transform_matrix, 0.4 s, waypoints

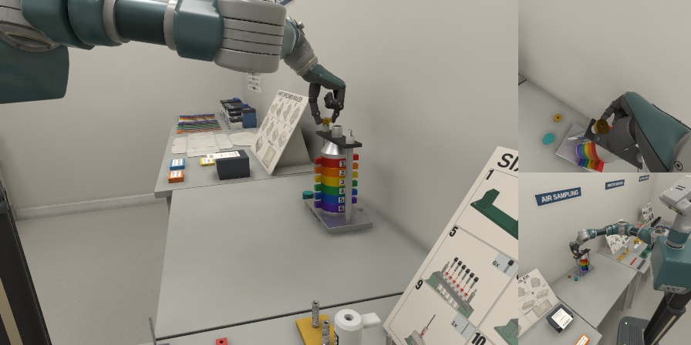R 643 -243 242, 0 0 -100, 90 -44 0, 14, tips 14 26 125, 17 64 125, 6 45 69, -10 42 62, -22 41 56. Base. Camera -11 -833 388, 56 77 -31, 80 -60 -5
matrix: 0.445 0.896 -0.002 0.643 0.896 -0.445 -0.002 -0.243 -0.002 -0.001 -1.000 0.242; gripper: 0.014; thumb: 0.014 0.026 0.125; index: 0.017 0.064 0.125; middle: 0.006 0.045 0.069; ring: -0.010 0.042 0.062; little: -0.022 0.041 0.056
base: 0.000 0.000 0.000

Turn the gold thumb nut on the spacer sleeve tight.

matrix: 0.446 0.895 -0.002 0.643 0.895 -0.446 -0.001 -0.243 -0.002 -0.001 -1.000 0.243; gripper: 0.020; thumb: 0.016 0.023 0.124; index: 0.017 0.070 0.125
